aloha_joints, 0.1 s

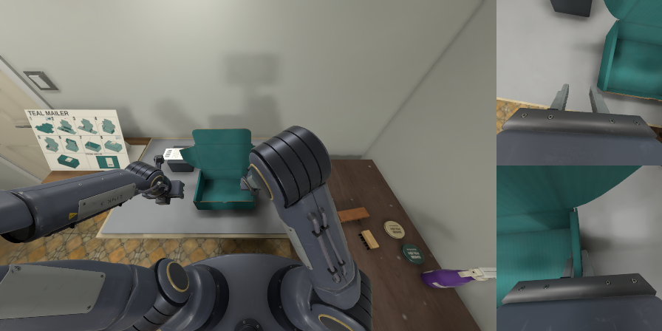R joints -58 53 -37 115 -4 9 35, 457 -24 932, 41 1 -91, 2 -100 0, 9. L joints 34 -2 30 132 142 -35 -153, 354 276 1036, 30 7 -95, 9 -100 -4, 40. Torso joints 578. Base. Head 0 50. Camera 47 1 1587, 64 0 -77, 0 -100 0
[0.600, -0.027, 0.531, 2.308, 2.473, -0.613, -2.675, 0.36, -1.018, 0.918, -0.649, 2.001, -0.074, 0.161, 0.610, 0.08, 0.578, 0.000, 0.000, 0.000, 0.000, 0.879]

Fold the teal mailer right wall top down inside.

[0.587, 0.113, 0.525, 2.142, 2.394, -0.743, -2.427, 0.71, -0.933, 0.907, -0.633, 1.956, -0.098, 0.171, 0.567, 0.00, 0.578, 0.000, 0.000, 0.000, 0.001, 0.878]
